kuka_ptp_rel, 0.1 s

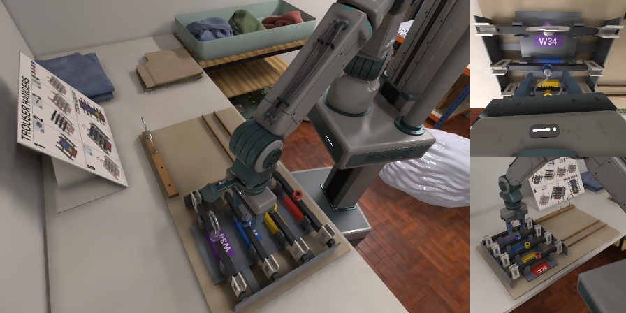R joints -49 42 -15 90 13 49 7, 500 355 125, 0 0 -100, 38 -92 0, 59. Torso joints 521. Base. Camera 602 630 647, -16 -64 -75, -98 20 4

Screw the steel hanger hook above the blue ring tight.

PTP_REL {A1 2.19, A2 -0.31, A3 3.28, A4 0.17, A5 -3.09, A6 -0.27, A7 -10.66}
